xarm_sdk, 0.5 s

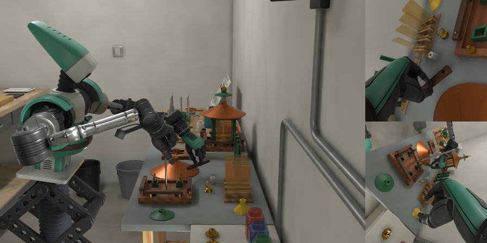R 471 -296 241, 46 5 -89, -13 99 -1, 19, tips 15 23 125, 15 71 125, 6 44 74, -10 40 66, -21 39 59. L 555 179 66, 17 20 -96, -77 64 -1, 4, tips 15 -34 124, 15 -60 126, 6 -45 64, -10 -42 57, -22 -41 52. Base. Camera 573 -1692 700, -4 97 -23, 100 4 -1
right.set_servo_cartesian([470.6, -296.2, 240.8, -179.4, 27.4, -172.0])
right.set_gripper_position(171)
right.move_thumb(14.7, 22.8, 124.7)
right.move_index(15.1, 70.6, 125.2)
right.move_middle(6.3, 43.7, 74.0)
right.move_ring(-9.8, 40.0, 65.8)
right.move_little(-21.3, 39.1, 59.3)
left.set_servo_cartesian([555.0, 179.2, 66.5, -179.6, 15.3, -129.8])
left.set_gripper_position(31)
left.move_thumb(14.7, -34.1, 124.4)
left.move_index(15.4, -60.2, 125.9)
left.move_middle(6.4, -45.0, 64.3)
left.move_ring(-10.0, -41.7, 57.5)
left.move_little(-21.7, -41.4, 52.1)
base.move(0.0, 0.0, 0.0)

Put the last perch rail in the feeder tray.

right.set_gripper_position(173)
right.move_thumb(14.8, 22.9, 124.8)
right.move_index(15.0, 70.3, 125.1)
right.move_middle(6.2, 43.9, 74.2)
right.move_ring(-9.9, 39.9, 65.8)
right.move_little(-21.1, 39.1, 59.2)
left.set_servo_cartesian([501.8, 135.3, 84.7, -179.8, 15.4, -151.2])
left.set_gripper_position(0)
left.move_thumb(15.8, -44.4, 121.4)
left.move_index(17.4, -49.2, 121.8)
left.move_middle(6.4, -45.0, 63.1)
left.move_ring(-10.0, -42.1, 56.9)
left.move_little(-21.5, -41.4, 51.5)
base.move(0.2, 0.2, 0.0)
